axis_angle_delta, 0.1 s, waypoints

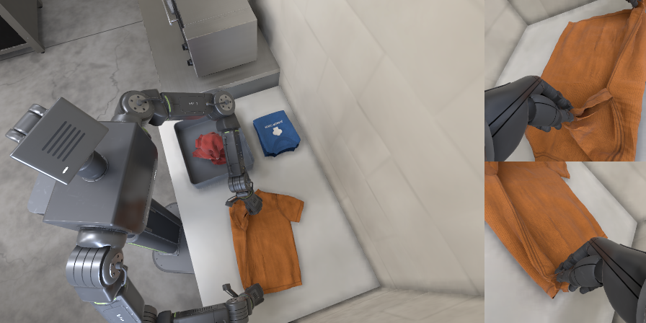R 421 -269 47, -23 -4 -97, 83 52 -22, 0, tips 13 41 104, 19 46 107, 3 39 105, -11 38 103, -23 39 92. L 408 39 75, -25 -4 -97, -87 44 21, 0, tips 12 -40 104, 19 -47 106, 3 -44 106, -10 -39 102, -23 -40 92. Base. Camera 448 -218 1208, -7 39 -92, 100 5 -5

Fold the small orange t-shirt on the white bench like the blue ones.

right position: 1.2 0.2 -1.4; rotation: -0.32 0.87 -0.38 3.9; thumb: 0.9 4.4 -3.7; index: -0.6 -3.4 -2.0; middle: 0.2 -1.3 -0.9; ring: 0.0 0.1 0.0; little: 0.0 0.1 0.0
left position: 3.7 0.7 -3.8; rotation: -0.09 0.95 0.30 3.2; thumb: 1.0 -4.4 -3.6; index: -0.4 3.0 -1.7; middle: 0.2 1.6 -0.9; ring: 0.0 -0.1 0.0; little: 0.0 0.0 0.0
base: 0.0 0.0 0.0
